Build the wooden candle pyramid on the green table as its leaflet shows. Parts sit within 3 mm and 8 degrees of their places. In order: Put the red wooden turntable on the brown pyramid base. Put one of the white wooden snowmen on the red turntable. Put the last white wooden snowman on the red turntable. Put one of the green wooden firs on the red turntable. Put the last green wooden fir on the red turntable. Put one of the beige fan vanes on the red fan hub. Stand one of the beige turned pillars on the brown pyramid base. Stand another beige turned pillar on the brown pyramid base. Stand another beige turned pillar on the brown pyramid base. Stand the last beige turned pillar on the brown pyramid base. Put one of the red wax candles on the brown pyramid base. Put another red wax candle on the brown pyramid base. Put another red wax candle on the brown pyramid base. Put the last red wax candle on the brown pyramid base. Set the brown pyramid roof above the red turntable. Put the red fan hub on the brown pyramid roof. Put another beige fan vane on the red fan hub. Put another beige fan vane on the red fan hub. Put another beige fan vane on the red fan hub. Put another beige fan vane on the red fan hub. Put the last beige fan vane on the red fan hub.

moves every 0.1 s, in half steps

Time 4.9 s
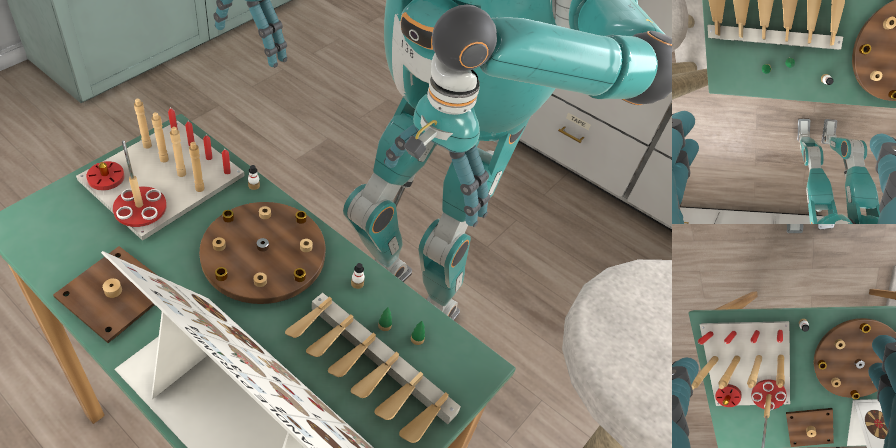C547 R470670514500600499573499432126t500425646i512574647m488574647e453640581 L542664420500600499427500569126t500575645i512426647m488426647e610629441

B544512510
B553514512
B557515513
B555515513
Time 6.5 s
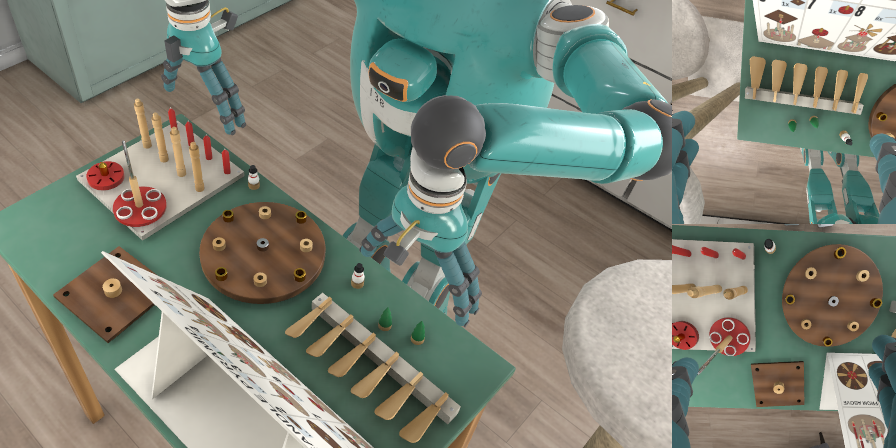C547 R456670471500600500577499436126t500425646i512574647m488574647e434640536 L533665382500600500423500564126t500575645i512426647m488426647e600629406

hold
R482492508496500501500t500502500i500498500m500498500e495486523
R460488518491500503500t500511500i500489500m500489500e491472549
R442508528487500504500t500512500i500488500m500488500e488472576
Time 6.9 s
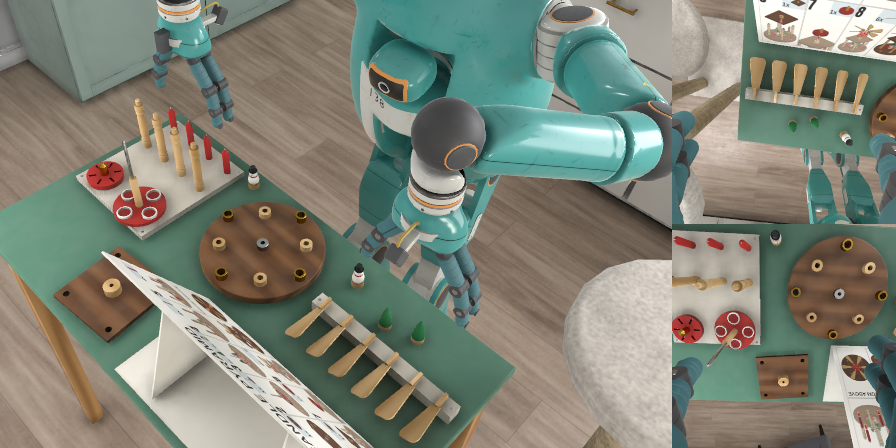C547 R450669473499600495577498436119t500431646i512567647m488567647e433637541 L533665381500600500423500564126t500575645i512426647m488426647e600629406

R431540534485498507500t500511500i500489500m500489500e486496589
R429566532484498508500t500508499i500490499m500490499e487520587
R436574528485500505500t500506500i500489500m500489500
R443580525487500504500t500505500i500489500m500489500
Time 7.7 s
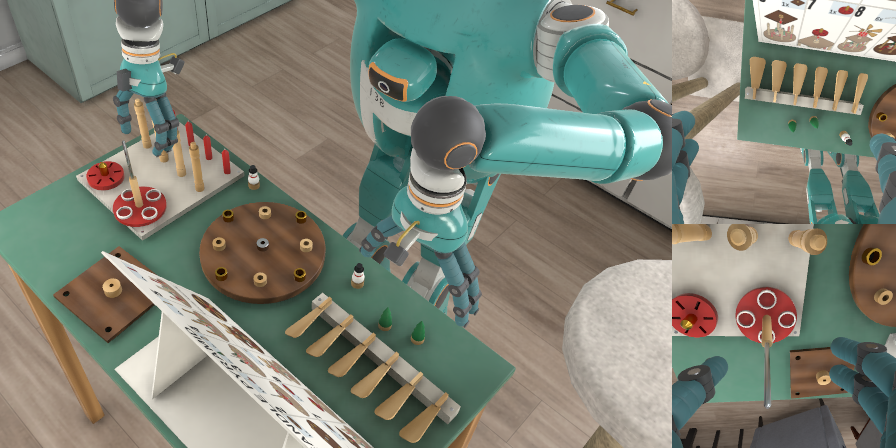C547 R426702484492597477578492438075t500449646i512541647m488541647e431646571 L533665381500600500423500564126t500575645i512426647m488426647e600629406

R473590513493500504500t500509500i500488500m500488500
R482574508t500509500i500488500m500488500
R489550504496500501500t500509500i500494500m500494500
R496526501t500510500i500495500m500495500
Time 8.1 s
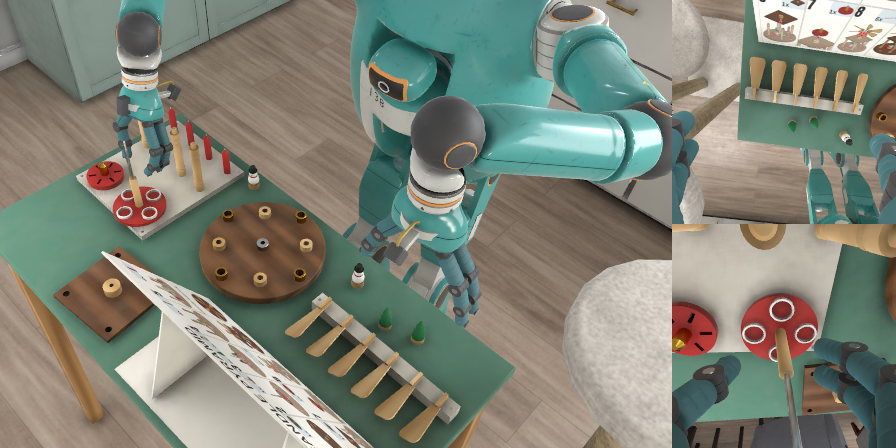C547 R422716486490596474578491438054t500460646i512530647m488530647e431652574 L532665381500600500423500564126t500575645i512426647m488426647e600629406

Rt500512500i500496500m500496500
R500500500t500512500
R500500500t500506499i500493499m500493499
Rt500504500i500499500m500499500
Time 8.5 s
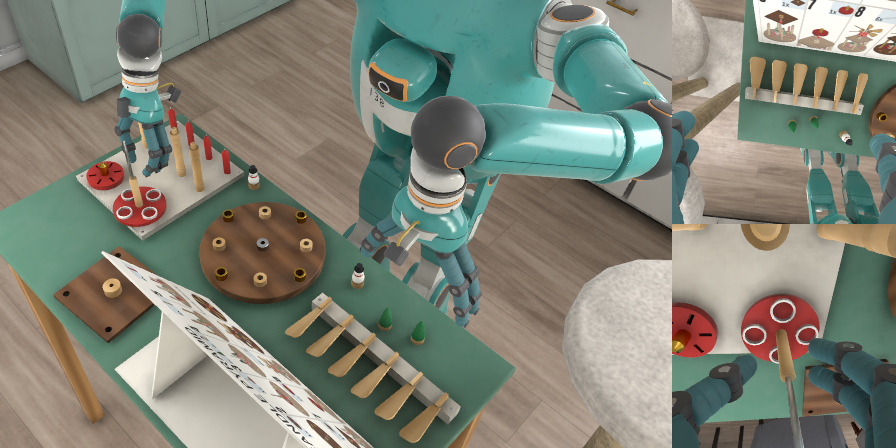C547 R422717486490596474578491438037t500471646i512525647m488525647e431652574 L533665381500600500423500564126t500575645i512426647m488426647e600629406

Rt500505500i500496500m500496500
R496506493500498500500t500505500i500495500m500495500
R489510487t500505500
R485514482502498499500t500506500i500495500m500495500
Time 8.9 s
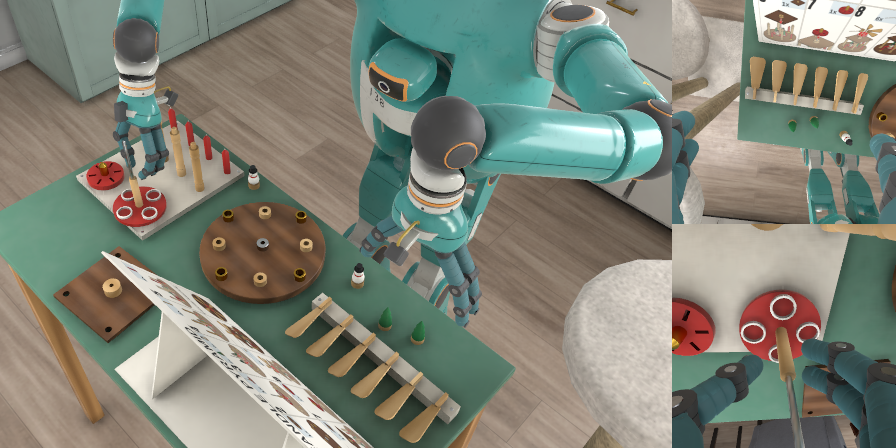C547 R421718484490596474579492439027t500476646i512520647m488520647e431653573 L533665381500600500423500564126t500575645i512426647m488426647e600629406

R485514480502498499500t500505500i500495500m500495500
R488514483500498500500t500505500i500495500m500495500
R492510488t500505500i500495500m500495500
R494506494t500505500i500495500m500495500
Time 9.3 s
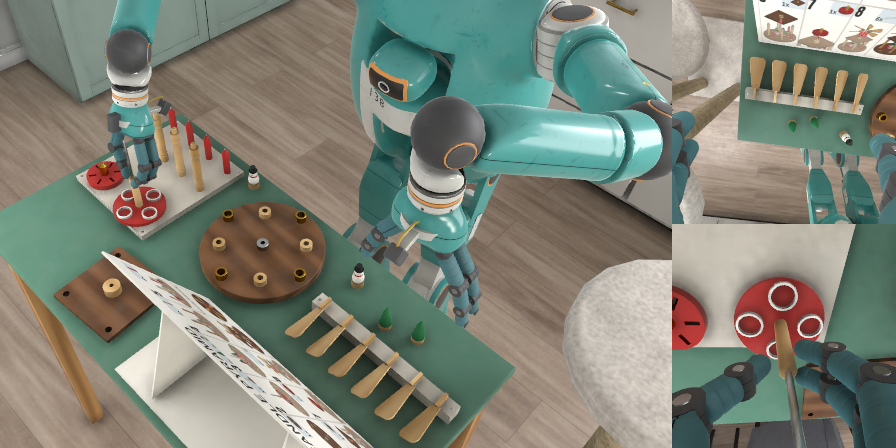C547 R418721481491596474579491440016t500482646i512515647m488515647e431656569 L533665381500600500423500564126t500575645i512426647m488426647e600629406

R496502495t500505500i500495500m500495500
Rt500505500i500495500m500495500
Rt500505500i500495500m500495500
R500500500t500505500i500495500m500495500
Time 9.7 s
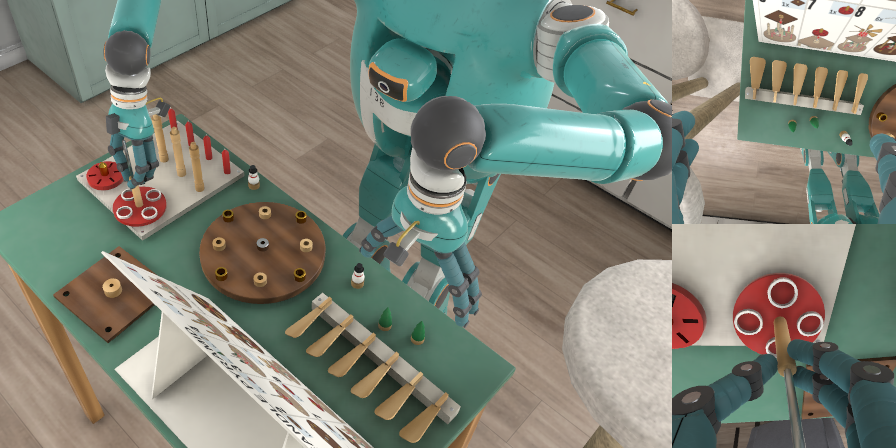C547 R418721480491596474580492440006t500487646i512510647m488511647e431656568 L533665381500600500423500564126t500575645i512426647m488426647e600629406

Rt500501500i500499500m500499500
Rt500505497i500496498m500496498
Rt500510495i500493496m500493496
Rt500514493i500490495m500490495
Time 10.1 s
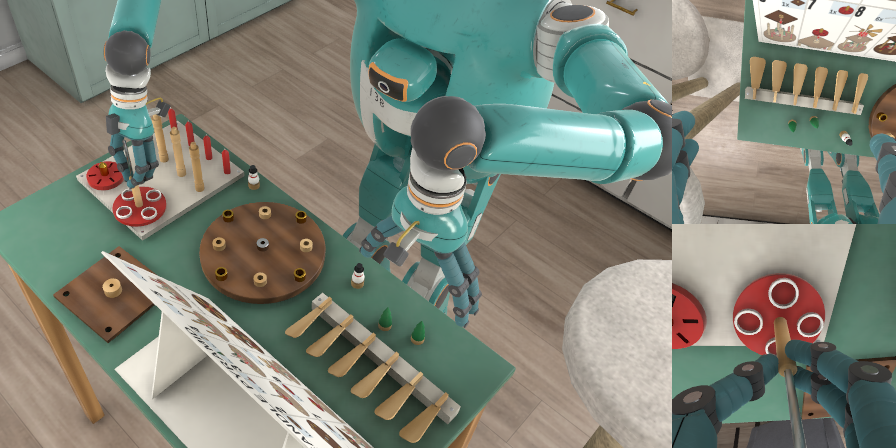C547 R418721480491596474579492440003t500489645i512509646m488509646e431656568 L533665381500600500423500564126t500575645i512426647m488426647e600629406

R500498500t500512494
R500480500t500512495
R502460499
R518450492
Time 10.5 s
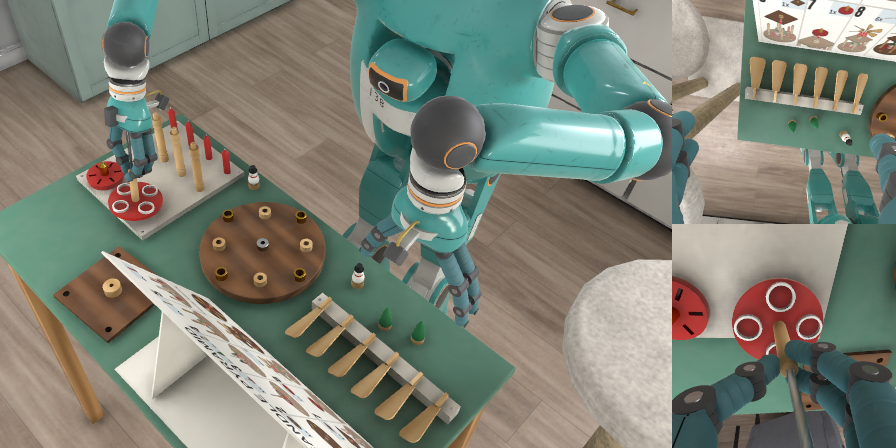C547 R418717480491596474579492440002t500490645i512509646m488508646e430655569 L533665381500600500423500564126t500575645i512426647m488426647e600629406

R540448482502500499500
R564452472
R585458465503500497500
R595466462
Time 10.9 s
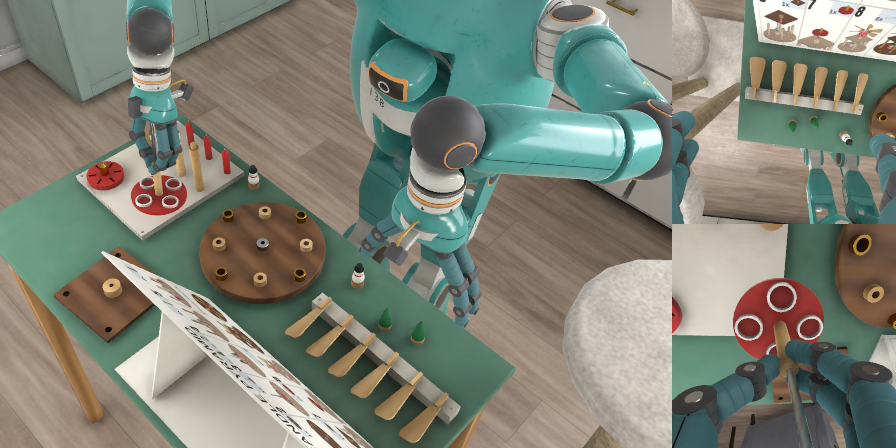C547 R434706474492597476579491440002t500490645i512509646m488508646e430652563 L533665381500600500423500564126t500575645i512426647m488426647e600629406

R598474459501498497500
R598484459503498497500
R598490459
R598498459503500497500e512504422
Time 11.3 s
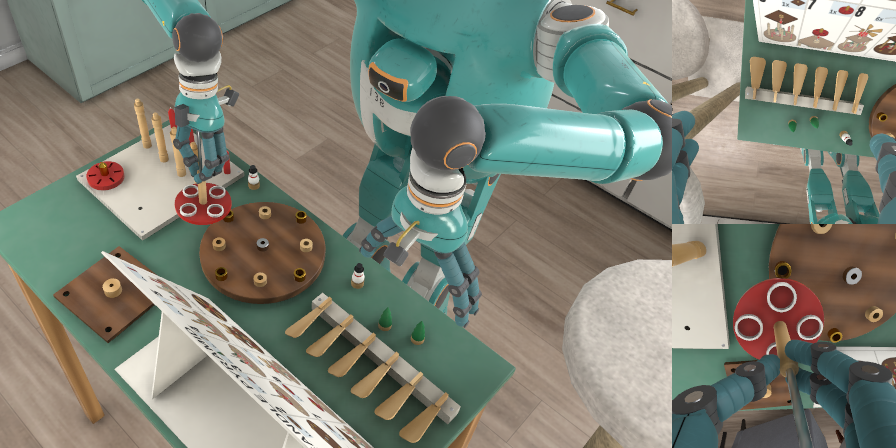C547 R455703465494597477580491440002t500490645i512509646m488508646e431654548 L533665381500600500423500564126t500575645i512426647m488426647e600629406

R600506460
R597516461501500497500
R589524464501498497500
R563534474
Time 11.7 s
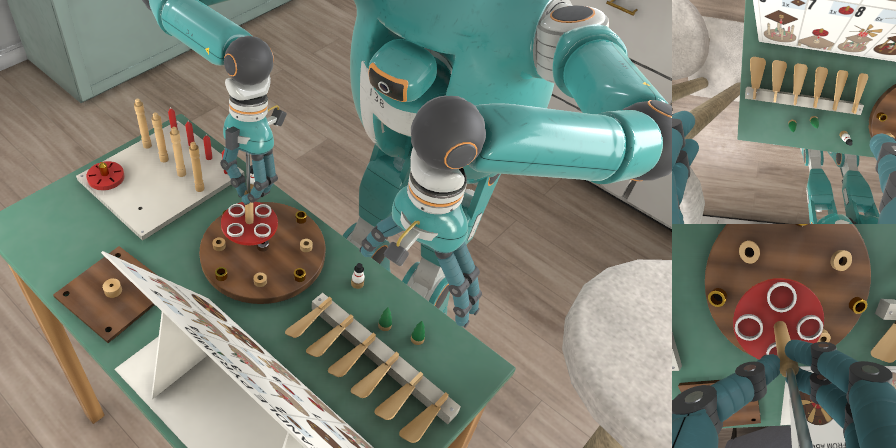C547 R475707456495598479580491441002t500490645i512509646m488508646e435657531 L533665381500600500423500564126t500575645i512426647m488426647e600629406

R537534485
R515522495
R504508499
hold
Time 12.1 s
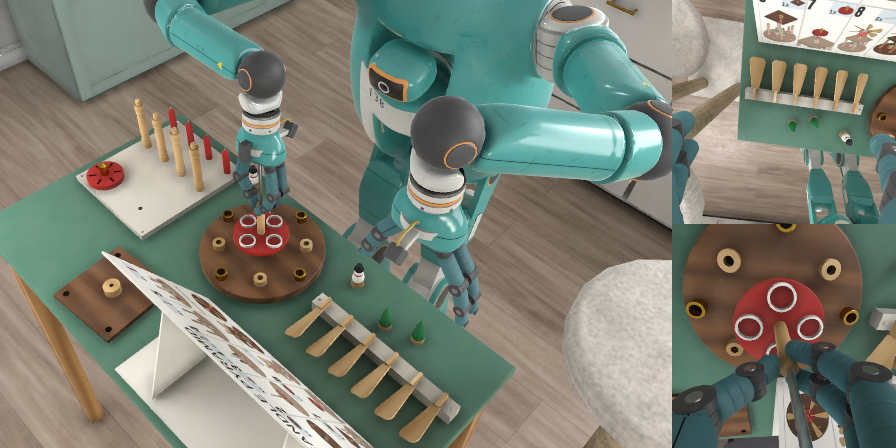C547 R478711455495598479580491441002t500490645i512509646m488508646e437660527 L532665381500600500423500564126t500575645i512426647m488426647e600629406

hold
R500500500501502497500
R498502501503504497500
R498504501503504497500
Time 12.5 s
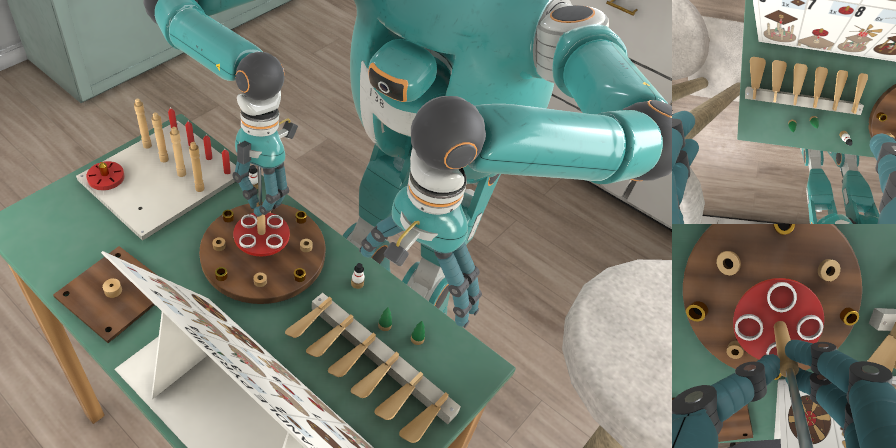C547 R477712455497598480579490439002t500490645i512509646m488508646e437660527 L533665381500600500423500564126t500575645i512426647m488426647e600629406

R498504501501504496500
hold
hold
hold
R500502500
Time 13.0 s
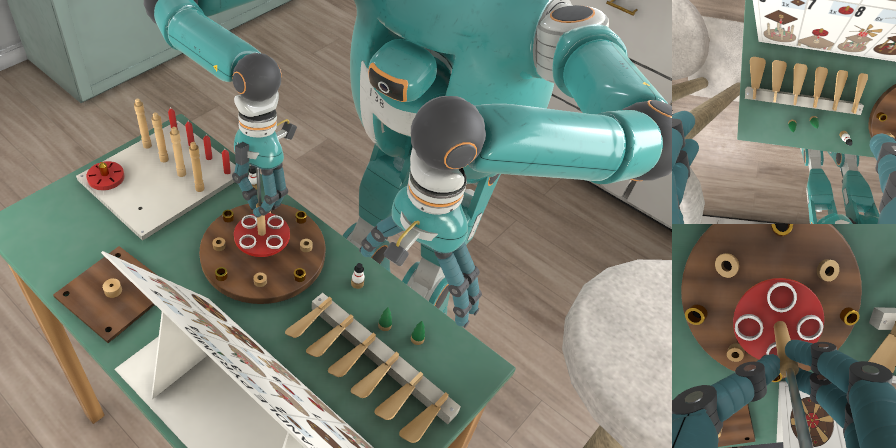C547 R477712455498598480578489438002t500490645i512509646m488508646e437661528 L533665381500600500423500564126t500575645i512426647m488426647e600629406

R500506500
R500512500
R502514499
R500510500
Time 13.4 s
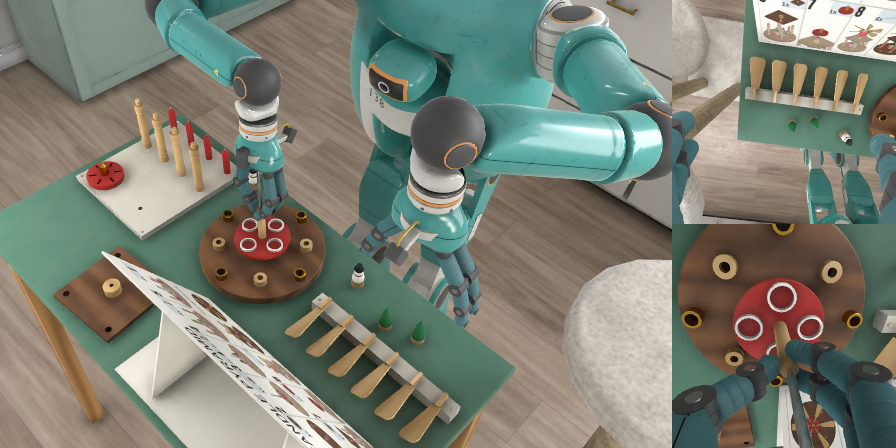C547 R478714455498598480578489438002t500490645i512509646m488508646e437662528 L533665381500600500423500564126t500575645i512426647m488426647e600629406

hold
R500500500
hold
R500500500t500508497i500492497m500494498
R500506500t500503499i500497499m500498499
R500512500t500499500i500501500m500501500
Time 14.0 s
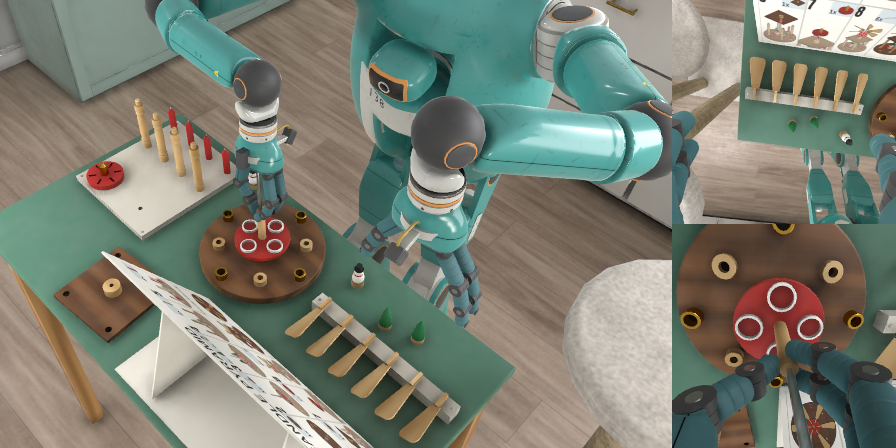C547 R477715455498598480578489438002t500489645i512509646m488509646e437663528 L533665381500600500423500564126t500575645i512426647m488426647e600629406

R500510500t500498500i500502500m500502500
R500504500t500497500i500503500m500503500
Rt500496500i500504500m500504500
Rt500487500i500514500m500514500
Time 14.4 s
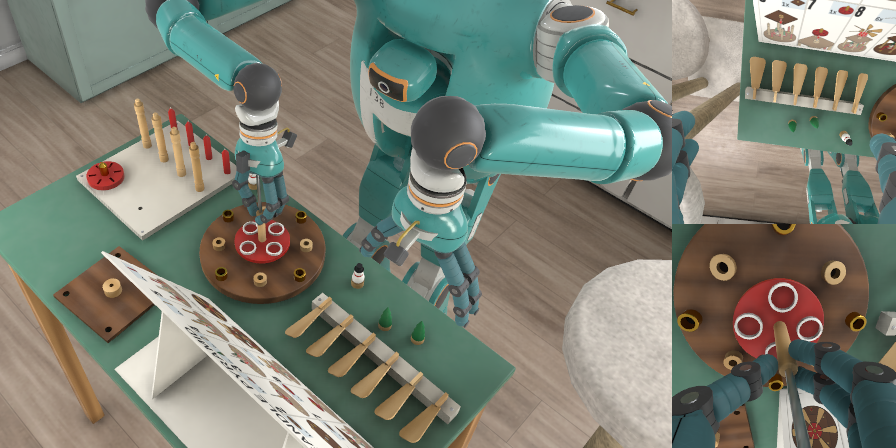C547 R477716455498598480578489438009t500486645i512512646m488512646e438663528 L533665381500600500423500564126t500575645i512426647m488426647e600629406

Rt500487500i500515500m500515500
Ri500512500
Rt500495500m500506500
Ri500502500
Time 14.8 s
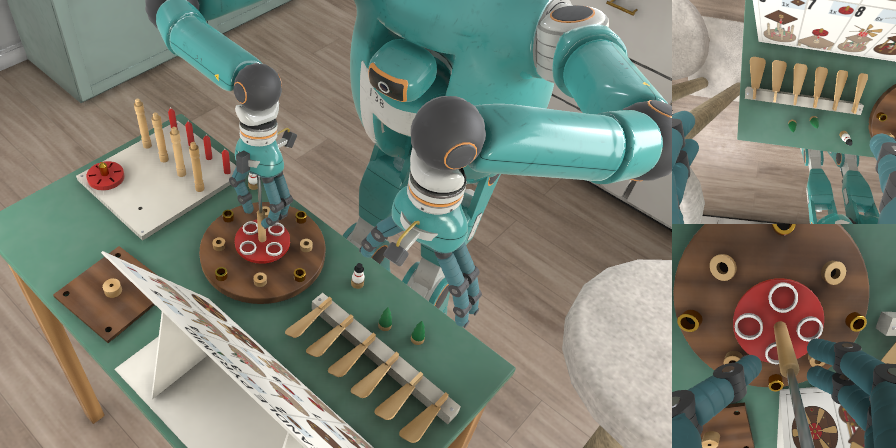C547 R477717455498598480578489438035t500474645i512526646m488526646e438663528 L533665381500600500423500564126t500575645i512426647m488426647e600629406

hold
hold
R511490515 L496492518500474500500t500492500i500508500m500508500e504480505
R521480531 L492486539501444497500t500488500i500512500m500512500e504460511
R517468537 L488496557501418496500t500489500i500512500m500512500e505450515
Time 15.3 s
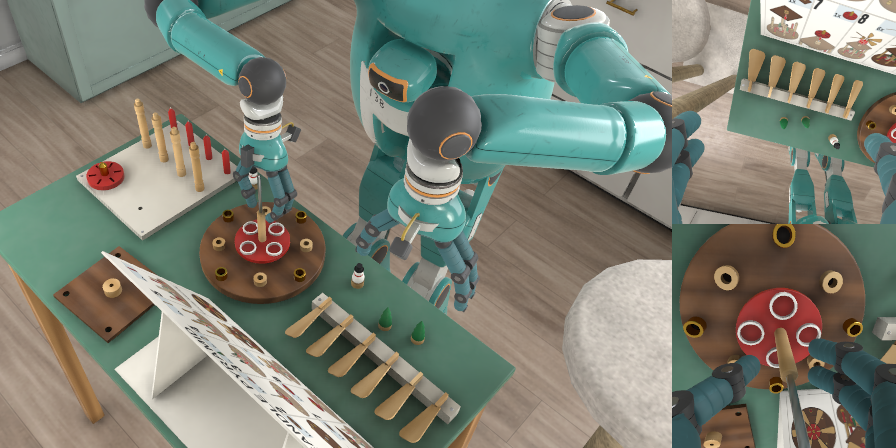C547 R480714458498598480578489438036t500473645i512526646m488526646e437662529 L532663385500600500412500548119t500569646i512433647m488433647e600625407

R511462539502500499500 L487518568503402497500t500491499i500511499m500511499e508466510
R500446551504500501500 L486536572504394499500t500493500i500511500m500511500e509488503
R491430566504500501500 L486544570504392499500t500494500i500511500m500511500e506500500
R483428580506500500500 L486556572506392498500t500494500i500512500m500512500e506506498
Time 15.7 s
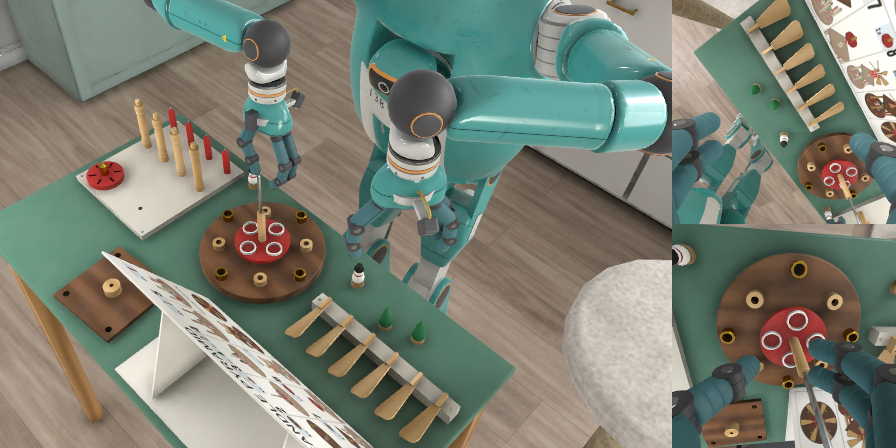C547 R480703469498598482578490438036t500473645i512526646m488526646e434655536 L529670400501600503403502474095t500559646i512446647m488446647e602621409

R479434587506498498500 L487564574506392500500t500493500i500512500m500512500e506506498
R472442587508498497500 L486570572504394501500t500493500i500512500m500512500
R464446586508500499500 L487572568505396503500t500492500i500512500m500512500
R453452581508500499500 L488580565505402503500t500491500i500512500m500512500
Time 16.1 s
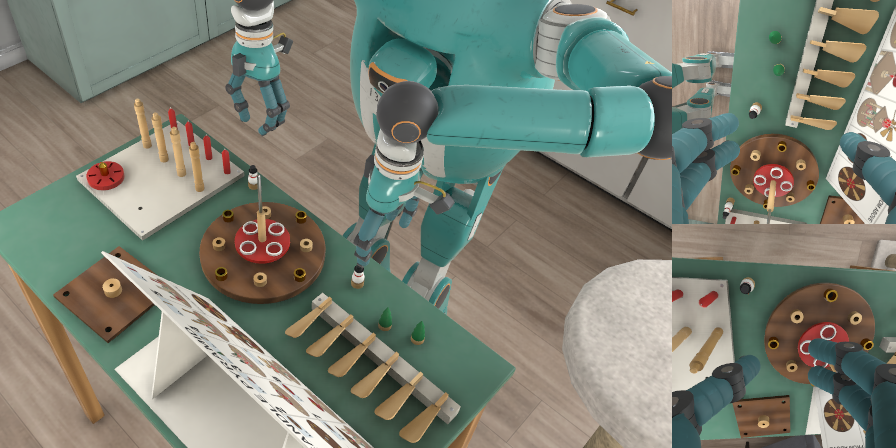C547 R474690489498599486578493438036t500473645i512526646m488526646e430645554 L526685416497600506450504413074t500551646i512460647m488460647e603623408

R443456574508500499500 L489584561503406503500t500491500i500510500m500510500
R426458563510500499500 L486590559503410503500t500491500i500505500m500505500
R410464552510500499500 L488594557502416506500t500491500i500504500m500504500
R398472536510498499500 L492600551501426504500t500489500i500502500m500502500
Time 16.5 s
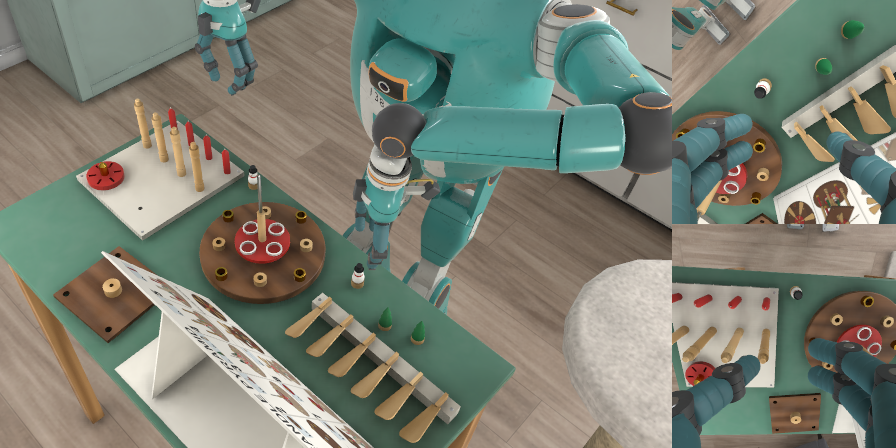C547 R459681503499600492578496438036t500473645i512526646m488526646e432638575 L523704429490599504514505401055t500540646i512468647m488468647e599628407

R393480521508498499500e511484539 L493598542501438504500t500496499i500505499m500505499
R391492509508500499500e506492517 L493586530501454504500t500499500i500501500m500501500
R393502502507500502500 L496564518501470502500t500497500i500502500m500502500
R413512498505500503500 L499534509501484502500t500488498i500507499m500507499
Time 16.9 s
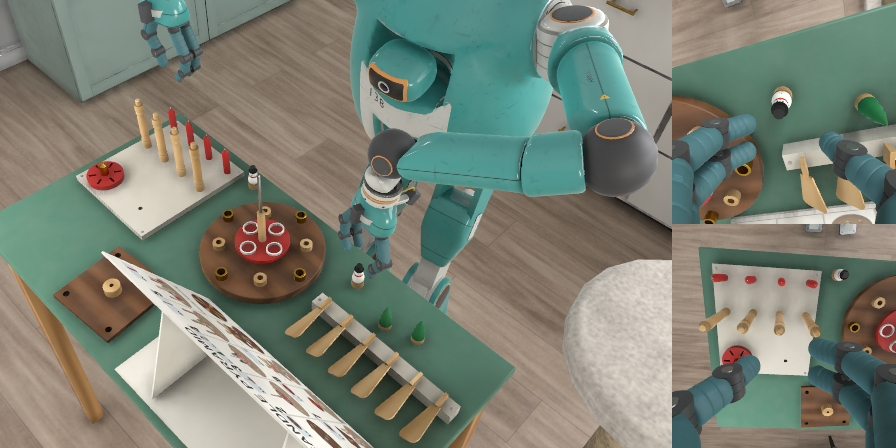C547 R436678506500600497578498438036t500473645i512526646m488526646e434636580 L522722436488599501547507412047t500535646i512471647m488471647e592636406

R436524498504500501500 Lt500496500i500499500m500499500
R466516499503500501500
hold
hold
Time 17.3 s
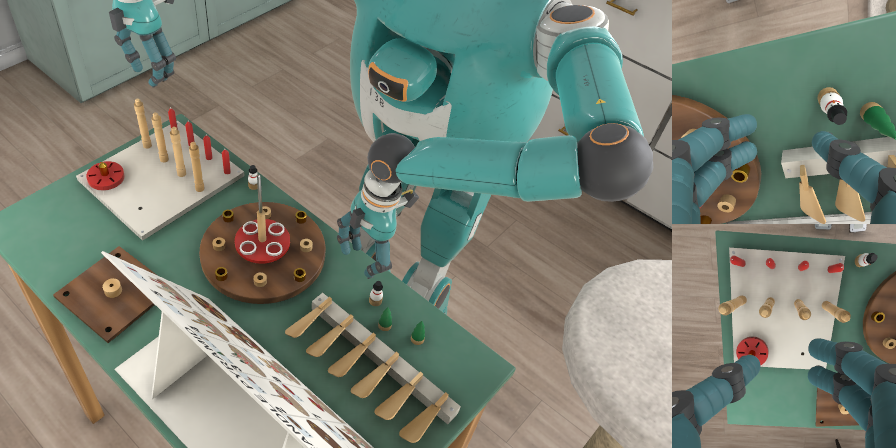C547 R427681506500600500578500438036t500473645i512526646m488526646e433638578 L522724437487599501549507413041t500530645i512472646m488472646e592638405

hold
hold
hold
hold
